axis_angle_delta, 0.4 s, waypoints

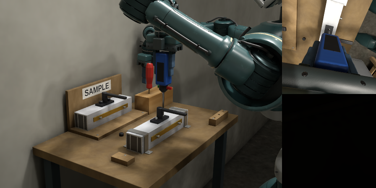R 620 -282 99, 9 -1 -100, -8 -100 1, 28. L 392 12 223, -1 0 -100, -100 6 1, 42. Base. Camera -127 1052 497, 48 -83 -29, -86 -50 0

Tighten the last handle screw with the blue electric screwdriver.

right position: -0.1 0.0 0.2; rotation: -0.04 -1.00 0.00 0.1
left position: 0.1 1.4 7.3; rotation: -0.06 -0.28 -0.96 0.7; gripper: 3.2
base: 0.0 0.0 0.0
